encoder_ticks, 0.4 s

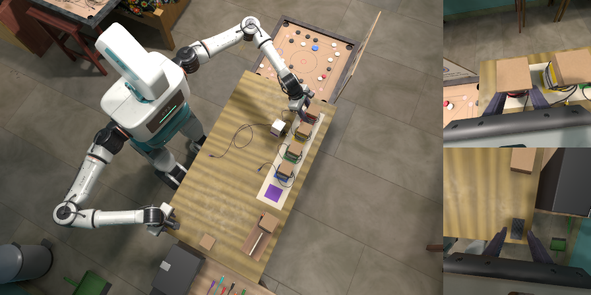R joints 111 71 -116 116 -87 82 33, 392 -341 51, 0 0 -100, 17 -99 0, 56. L joints 92 72 -103 92 -109 53 40, 576 481 37, 50 11 -86, 22 -98 0, 52. Torso joints 333. Base. Camera 719 -214 1416, -26 20 -95, 77 64 -7
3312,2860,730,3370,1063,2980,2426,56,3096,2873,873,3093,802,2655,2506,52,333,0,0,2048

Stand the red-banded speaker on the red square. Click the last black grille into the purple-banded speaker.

3312,2860,730,3370,1063,2980,2425,56,3094,2873,872,3093,801,2652,2508,81,333,0,0,2048
